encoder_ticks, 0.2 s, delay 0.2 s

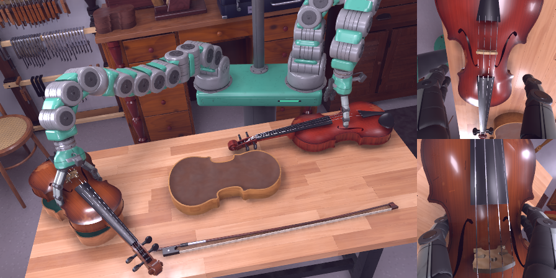R joints 20 27 5 -6 18 36 12, 852 -511 104, 39 14 -91, 78 -58 25, 119, tips 0 -69 147, 12 68 147, -12 66 147. L joints -13 -2 29 26 -59 29 -140, 455 292 116, 0 0 -100, 96 28 0, 126, tips 0 75 145, 12 -74 147, -12 -74 147. Camera 1527 83 969, -72 -17 -67, -14 98 -11
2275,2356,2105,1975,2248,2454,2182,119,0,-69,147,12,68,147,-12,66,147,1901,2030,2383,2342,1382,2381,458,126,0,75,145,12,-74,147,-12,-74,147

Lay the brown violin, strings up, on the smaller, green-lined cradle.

2347,2351,2061,1994,2263,2441,2185,104,0,-41,150,12,45,151,-12,50,151,1902,2030,2383,2342,1382,2381,459,126,0,75,145,12,-74,147,-12,-74,147
